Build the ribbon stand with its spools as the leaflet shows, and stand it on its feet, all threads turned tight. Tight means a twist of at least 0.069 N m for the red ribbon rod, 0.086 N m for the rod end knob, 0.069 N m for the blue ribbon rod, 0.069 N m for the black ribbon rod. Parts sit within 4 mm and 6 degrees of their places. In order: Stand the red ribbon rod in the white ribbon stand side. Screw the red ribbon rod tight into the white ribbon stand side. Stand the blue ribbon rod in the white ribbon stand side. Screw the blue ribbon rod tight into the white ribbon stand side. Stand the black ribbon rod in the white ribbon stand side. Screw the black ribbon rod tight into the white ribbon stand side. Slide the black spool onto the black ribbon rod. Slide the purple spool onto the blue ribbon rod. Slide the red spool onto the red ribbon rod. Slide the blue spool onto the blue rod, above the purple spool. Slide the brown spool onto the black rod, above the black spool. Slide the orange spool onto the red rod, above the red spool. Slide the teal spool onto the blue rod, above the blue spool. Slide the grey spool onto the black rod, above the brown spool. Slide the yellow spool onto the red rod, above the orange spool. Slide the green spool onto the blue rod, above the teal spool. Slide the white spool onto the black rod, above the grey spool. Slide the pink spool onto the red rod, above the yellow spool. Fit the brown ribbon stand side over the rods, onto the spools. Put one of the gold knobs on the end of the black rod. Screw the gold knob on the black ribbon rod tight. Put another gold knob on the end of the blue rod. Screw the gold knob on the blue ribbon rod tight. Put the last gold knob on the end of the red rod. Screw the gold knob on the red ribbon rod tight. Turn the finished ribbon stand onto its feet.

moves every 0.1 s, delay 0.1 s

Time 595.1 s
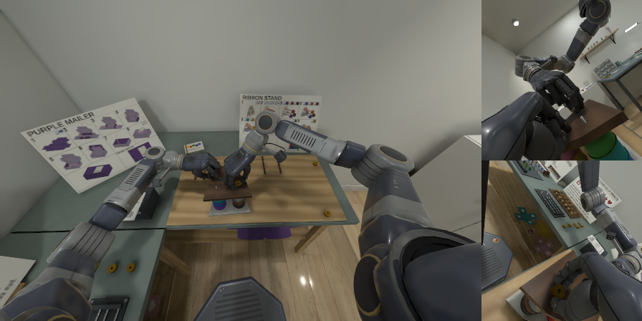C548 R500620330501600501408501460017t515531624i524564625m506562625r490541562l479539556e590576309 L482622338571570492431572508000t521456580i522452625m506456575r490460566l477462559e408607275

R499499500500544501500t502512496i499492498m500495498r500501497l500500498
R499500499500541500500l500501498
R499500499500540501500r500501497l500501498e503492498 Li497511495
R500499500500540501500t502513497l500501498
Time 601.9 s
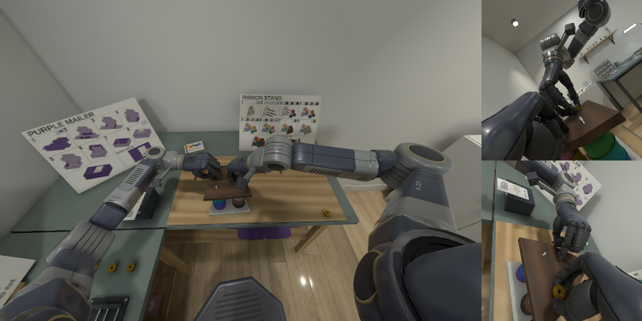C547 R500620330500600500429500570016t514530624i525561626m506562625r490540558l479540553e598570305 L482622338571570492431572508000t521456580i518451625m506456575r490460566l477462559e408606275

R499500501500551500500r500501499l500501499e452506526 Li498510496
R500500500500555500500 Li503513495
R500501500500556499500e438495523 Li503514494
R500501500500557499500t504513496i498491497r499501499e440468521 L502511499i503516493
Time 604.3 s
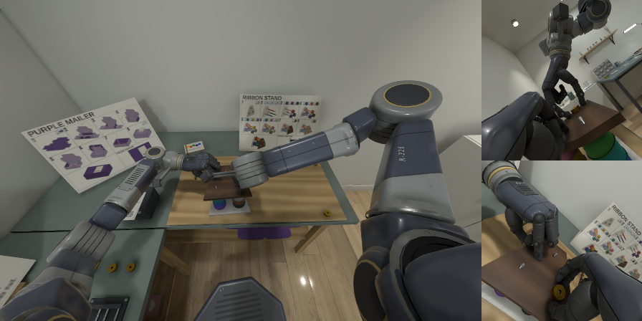C547 R500620330501600500486500599032t515523624i524570625m506570625r490540563l478539556e580541314 L482622338571570492431572509000t521456580i517452625m506456575r490460566l477462559e408607275

R500500500500463501500r500500502e532508484 Li503515494
R500500501500467500500l501500502e525511488
R500500502499470500500r500500501
R500500502499471501500 Li503513495
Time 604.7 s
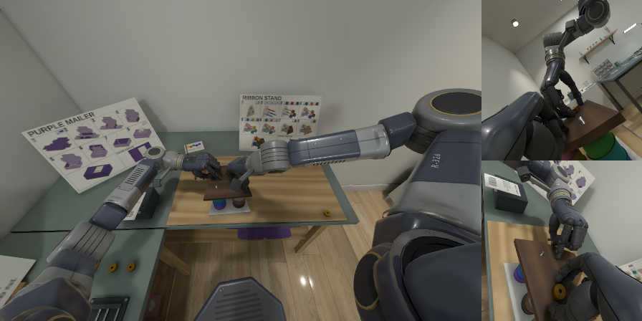C547 R500620330501600500426501567032t515523624i524570625m506570625r490540565l478539558e593542307 L482622338571570492431572509000t521456580i517452624m506456575r490460566l477462559e408607275

R500500501500471501500
R500500501501470501500e513538499
R500500500500468500500e509557502 Li503513494
R500500500500468500500e501562503
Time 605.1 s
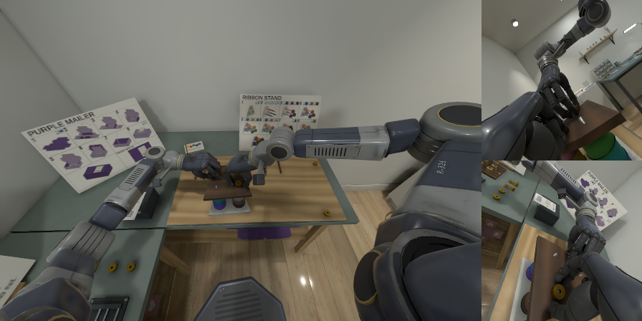C547 R500620330500600500404500529032t515523624i524570625m506570625r490540566l479539559e598550305 L482622338571570492431572509000t521456580i517452625m506456575r490460566l477462559e408607275

R499500500500463500500e486560507
R500501500500452499500 Li504515493
R500501500500445499500 Li503514494
R499500500500443499500
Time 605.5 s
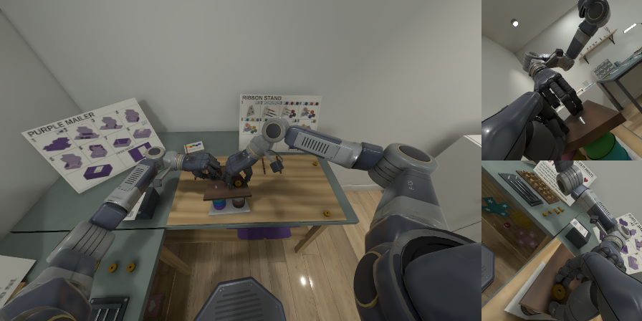C547 R500620330500600500404500471032t515523624i524570625m506570625r490540566l479539559e593573308 L482622338571570492431572509000t521456580i517452624m506456575r490460566l477462559e408607275

R499500500500456500500
R499500501500479500500
R501500500 L502510499
Li504516493
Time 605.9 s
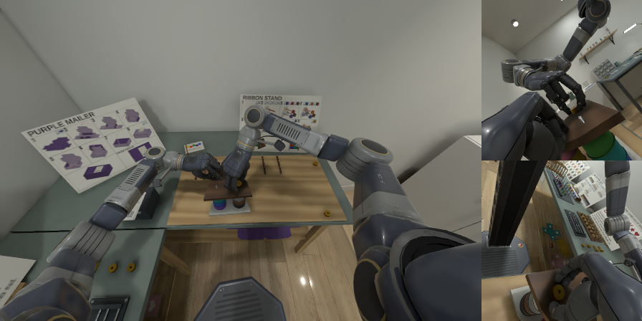C548 R500620330499600500438499422032t515523624i524570625m506570625r490540566l479539559e579575315 L482622338571570492431572509000t521456580i517451625m506456575r490460566l477462559e408607275

hold
R500500501
Rt500504500i499496500m500497500
Ri499495500m500496500
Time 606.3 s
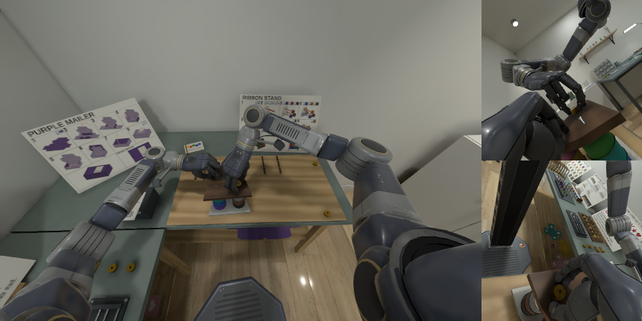C548 R500620330500600500439500421032t515523624i524570625m506570625r490540566l479539559e579574315 L482622338571570492431572509000t521456580i517452625m506456575r490460566l477462559e408607275

Rt500504500i500495500
R500500500500501500500t500504500i500495500m500496500
Ri500495500m500496500
R500500500500501500500t500503500i500495500m500496500
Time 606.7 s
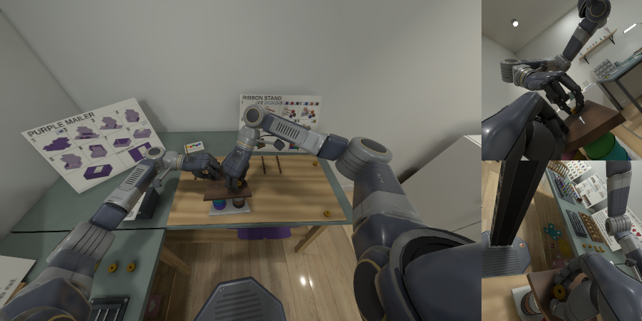C548 R500620330500600500439500421023t515527624i524565625m506566625r490540566l479539559e579574315 L482622338571570492431572509000t521456580i517452625m506456575r490460566l477462559e408607275

Rt500499500i500500499m500496500e500496501
R500501500500501500500t500501500i500498499m501500500
R500501501500505500500t501506499i499496499m500499500r500500499
R500501501501523500500t501511497i499494499m500497498r500500497l500500498
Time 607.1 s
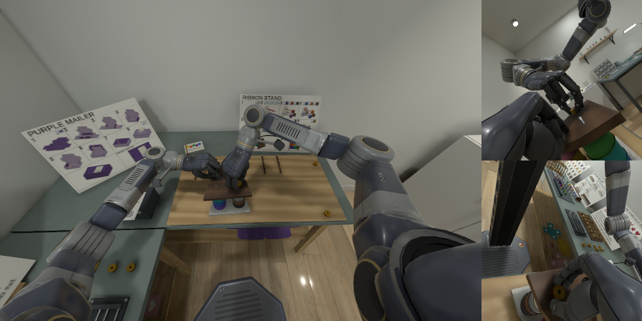C547 R500620330500600500437500422020t515528624i524563625m506563625r490540566l479539559e579573315 L482622338571570492431572509000t521456580i517452625m506456575r490460566l477462559e408607275

R501500500501542500500l501500497e536503482 Li504515493
R501500500500551500500r500500497
R500500500500551500500t501510497i499493498m500496498r500500497l501501497e536493479 Li504515493
R500500500500547501500t501511497m500494498r500500497
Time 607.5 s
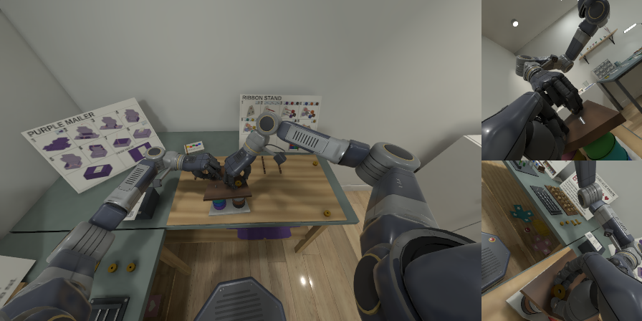C547 R500620330501600500406501465018t515530624i524562626m506563625r490540563l479539557e591574309 L482622338571570492431572509000t521456580i517453624m506456575r490460566l477462559e408607275

R500500500500542501500t502511497r500500497l500500498
R500500500500540500500r500500497l500500498
R500500500500539500500l500500498e503489499
R500500500500538500500r500501497l500501498 Li504515493
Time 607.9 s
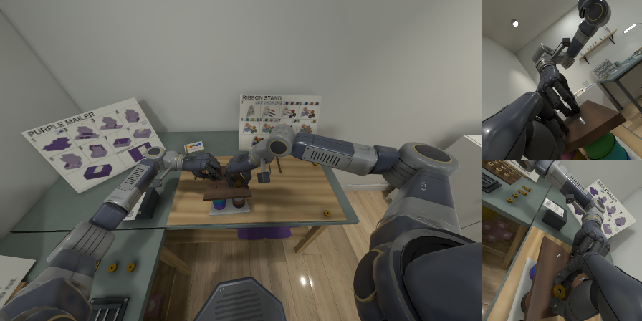C547 R500620330501600500405501530017t515530624i524562625m506563625r490540560l479540554e600568304 L482622338571570492431572509000t521456580i517452624m506456575r490460566l477462559e408607275

R499500500500538500500
R499500501500541500500
R499500501501545500500r500501499l500501499 Li504516493
R500500500501550500500e456506525
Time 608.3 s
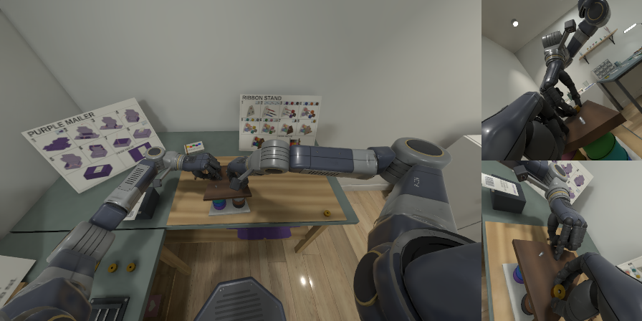C547 R500620330501600500432501573017t515530624i524562625m506563625r490541557l479541552e596568307 L482622338571570492431572509000t521456580i517452624m506456575r490460566l477462559e408607275

R500500501500554500500e445506526
R499500501500556499500r499501499e438499525
R500500500500557499500e438477521
R500500500500557499500e441460514 Li504515493e502505500
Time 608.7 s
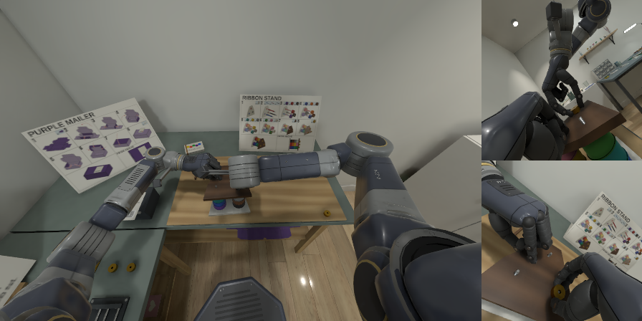C547 R500620330499600500501500600017t515530624i524561625m506562625r490542557l478541551e574570318 L482622338571570492431572509000t521456580i517453624m506456575r490460566l477462559e408607275

R500500500499557499500e447455506
R500499500500545499500e462466501
R500499500500522499500
hold
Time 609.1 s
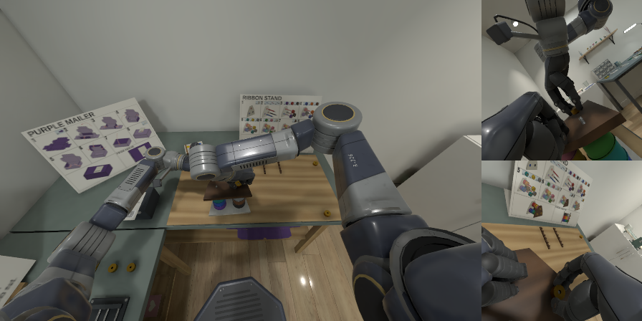C547 R500620330500600501579499562017t514530624i524561625m506562625r490542556l478542551e553554321 L482622338571570492431572509000t521456580i517452625m506456575r490460566l477462559e408607275

Li504516493
hold
hold
Rt504512497r500501500
hold
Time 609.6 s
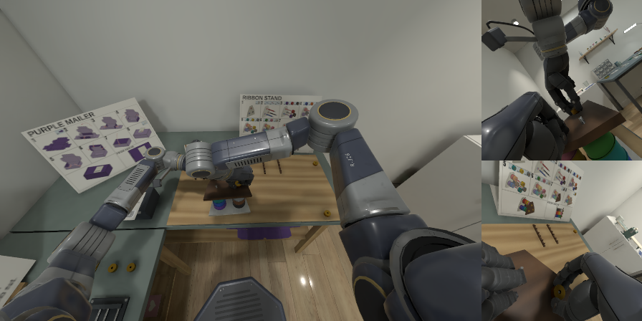C547 R500620330501600501582499558017t514530624i524561625m506563625r490542556l478542551e552553321 L482622338571570492431572508000t521456580i517452625m506456575r490460566l477462559e408607275

R501499500
hold
hold
R500499500t502509498i499495499m500496499e498491499
